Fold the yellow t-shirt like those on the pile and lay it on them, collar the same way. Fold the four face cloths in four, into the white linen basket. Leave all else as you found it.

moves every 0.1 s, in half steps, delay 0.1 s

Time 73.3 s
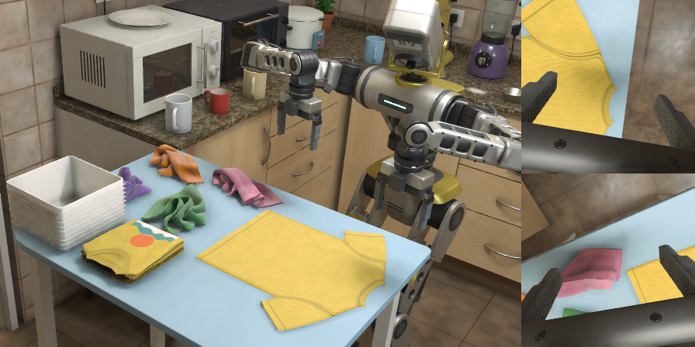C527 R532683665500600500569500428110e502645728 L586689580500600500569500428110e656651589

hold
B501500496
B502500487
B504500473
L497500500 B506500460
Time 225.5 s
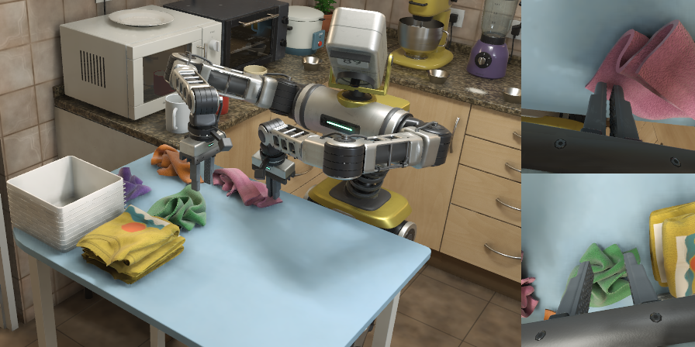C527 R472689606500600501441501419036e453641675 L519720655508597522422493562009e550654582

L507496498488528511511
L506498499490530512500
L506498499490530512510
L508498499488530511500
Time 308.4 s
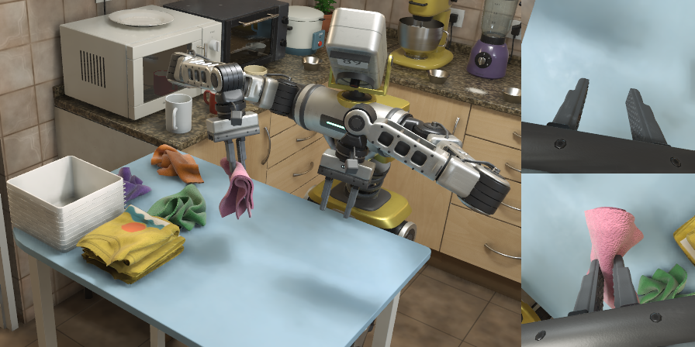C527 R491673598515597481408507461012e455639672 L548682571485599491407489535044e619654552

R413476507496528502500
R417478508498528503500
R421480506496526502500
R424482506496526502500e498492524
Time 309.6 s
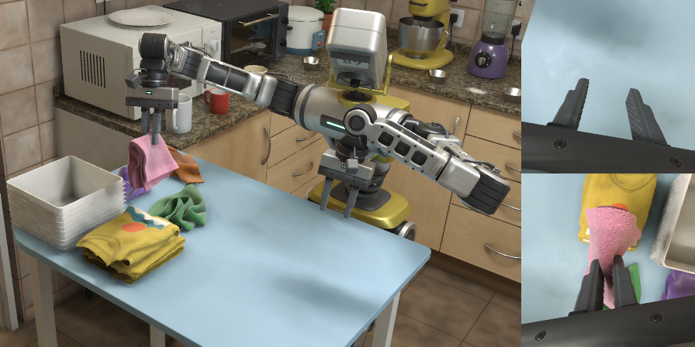C527 R440661603497595469402504520011e452638685 L548682571485599491407489535044e619654552

R423492507496528505500
R423496507496526505500
R423498507496526502500
R421502509496524502500
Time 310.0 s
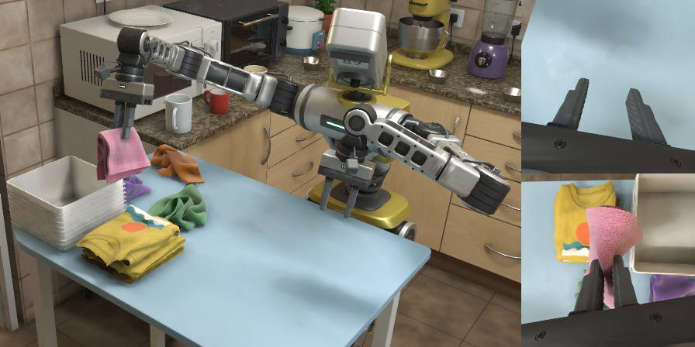C527 R423659604489594467408503539011e453637684 L548682571485599491407489535044e619654552

R421504509498520503500
R423508507498518503500
R424510506498516503500
R439508505496514502500
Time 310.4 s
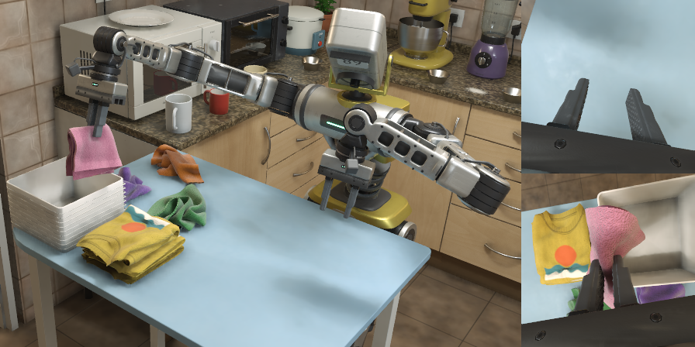C527 R407660606484593467415503553011e454637678 L548682571485599491407489535044e619654552

R458506505498510503500
R478502502499506502500
hold
R500500500
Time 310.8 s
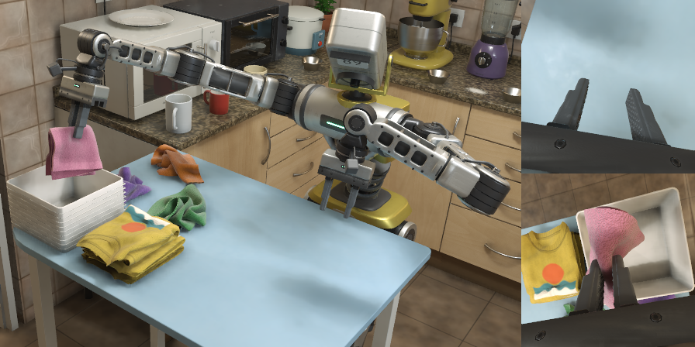C527 R397661607480592467419503558011e455638672 L548682571485599491407489535044e619654552

hold
hold
hold
hold
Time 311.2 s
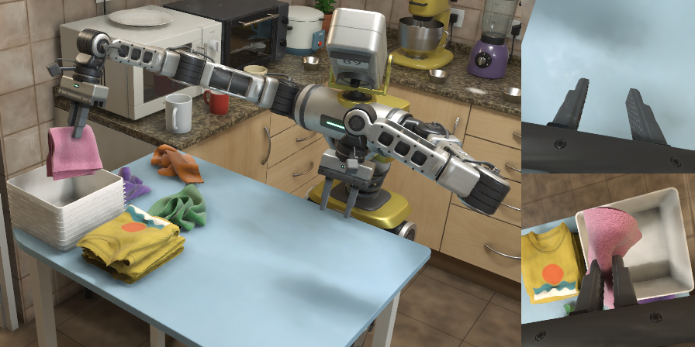C527 R397661607480592467419503559011e455638672 L548682571485599491407489535044e619654552

hold
hold
R500500500500502500500
hold
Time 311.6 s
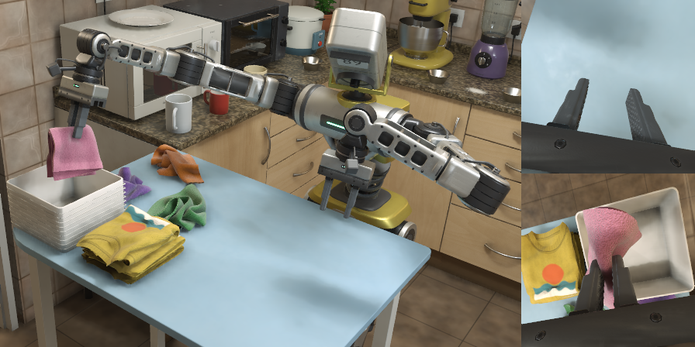C527 R397661607480592467419503559011e455638672 L548682571485599491407489535044e619654552

hold
hold
hold
hold
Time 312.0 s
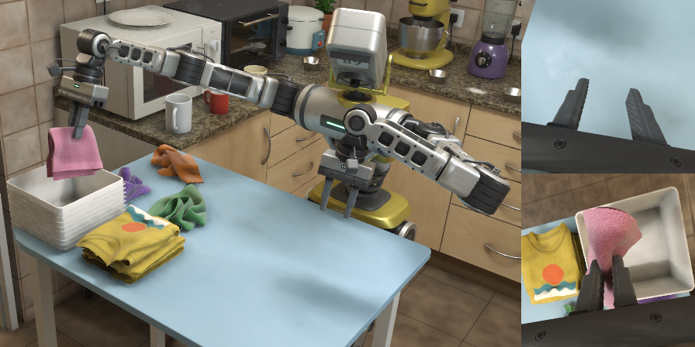C527 R397661607480592467419503559011e455638672 L548682571485599491407489535044e619654552

hold
hold
hold
hold
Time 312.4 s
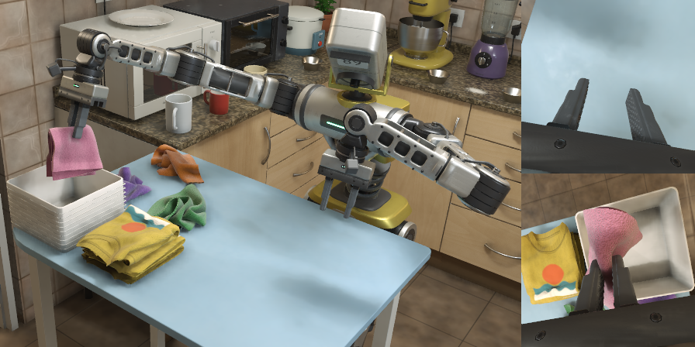C527 R397661607480592467419503559011e455638672 L548682571485599491407489535044e619654552

R500510500500498500500
R500524500501496498500
R500538503501496496500
R502544501501494496500
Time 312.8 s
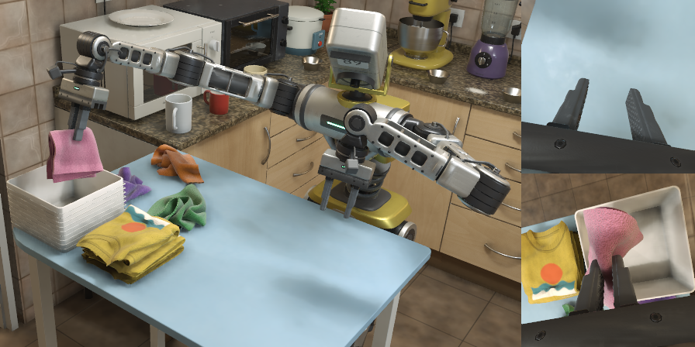C527 R397664607481593468418503557011e455639673 L548682571485599491407489535044e619654552

R502548501501492496500
R502548501501492496500
R503550502501492493500
R506548499499490494500
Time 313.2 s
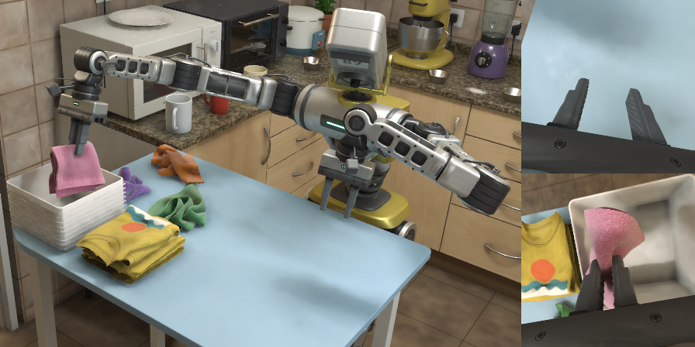C527 R397674608486594468416505553011e452644676 L548682571485599491407489535044e619654552

R508546496496490492500
R513546493495488491500
R519548489492488491500
R520546488492488491500
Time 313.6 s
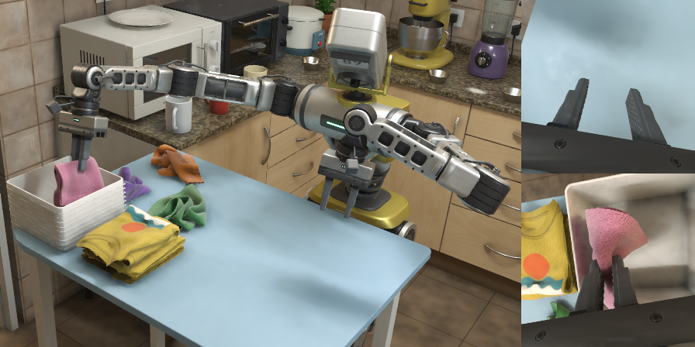C527 R399684607493594466412511547011e451649677 L548682571485599491407489535044e619654552

R513544493493490492500
R507544495497494495500
R493544505
R480540512502504501500
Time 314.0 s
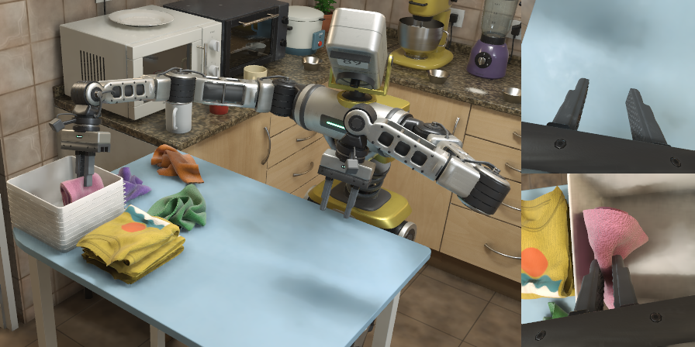C527 R402694605500592462410517541011e450655679 L548682571485599491407489535044e619654552

R473538517505506504500
R471536517505508507500
R471536517508510509500
R468534518508510512500
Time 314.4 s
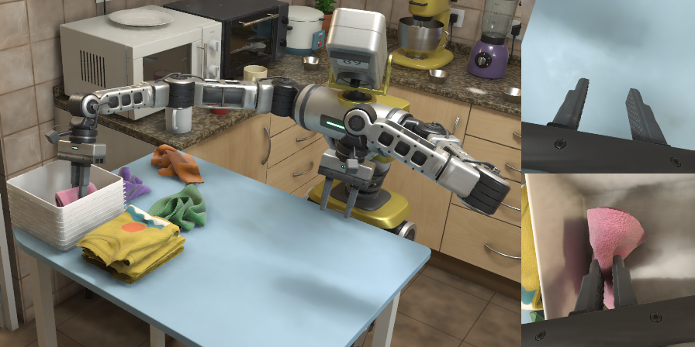C527 R398701608497593463411514544011e449658679 L548682571485599491407489535044e619654552

R468534518509510515500
R468534518509512515500e499502502
R468534518509512517500
R470532515509512517500
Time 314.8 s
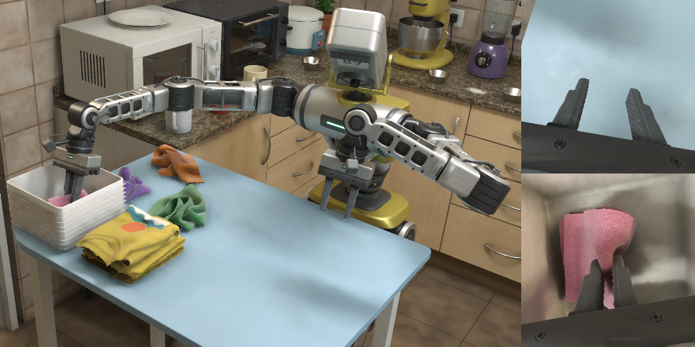C527 R391709612486594470414504551011e449659680 L548682571485599491407489535044e619654552

R477528512507510516500
R484518507506508512500
R492508504
R497504500
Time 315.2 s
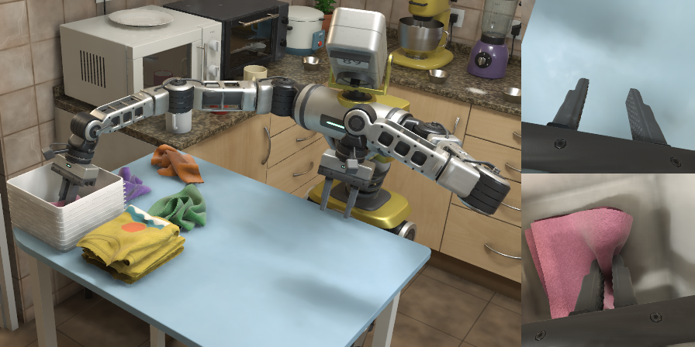C527 R385715615473593477419491558011e449660680 L548682571485599491407489535044e619653552

R497500500502500501500
hold
R500500500
hold
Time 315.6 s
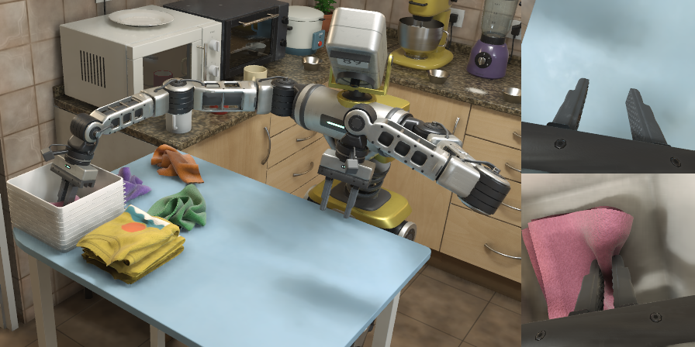C527 R385716615472593478419490558011e449661680 L548682571485599491407489535044e619653552

hold
R504486501500500500521
R509470505500500500527
R514450508498500499500
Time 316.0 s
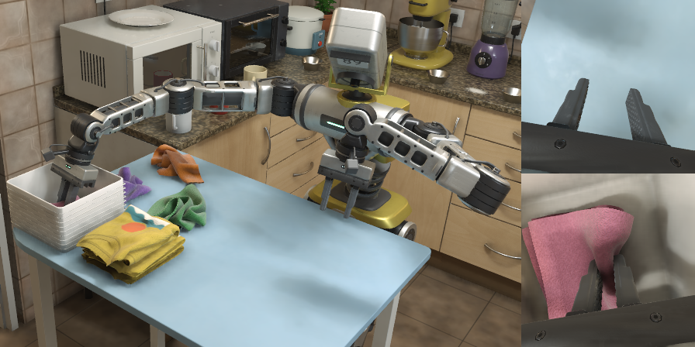C527 R385715615472594478419490558030e449660680 L548682571486599491407489535044e619653552

R516440512498500496500
R515432510497502495500
R514432508497504495500
R513428506497506495500
